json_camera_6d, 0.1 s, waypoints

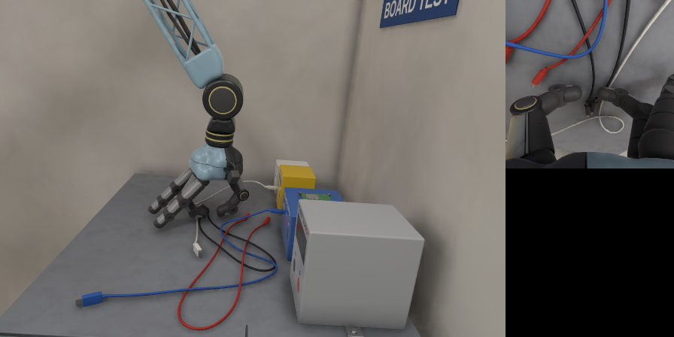R -95 107 889, -13 92 37, -91 4 -42, 22, tips 0 -24 157, 30 125 157, 0 21 160, -30 125 157. Camera 378, 7 -95 -29
{"arm": {"position": [-0.095, 0.107, 0.889], "rotation": [0.401, 0.393, -0.827, -0.907, 0.041, -0.420], "gripper": 0.022, "thumb": [0.000, -0.024, 0.157], "index": [0.030, 0.125, 0.157], "middle": [0.000, 0.021, 0.160], "ring": [-0.030, 0.125, 0.157]}}

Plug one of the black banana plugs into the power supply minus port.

{"arm": {"position": [-0.095, 0.107, 0.889], "rotation": [0.401, 0.393, -0.827, -0.907, 0.042, -0.420], "gripper": 0.022, "thumb": [0.000, -0.024, 0.156], "index": [0.030, 0.125, 0.157], "middle": [0.000, 0.022, 0.160], "ring": [-0.030, 0.125, 0.158]}}
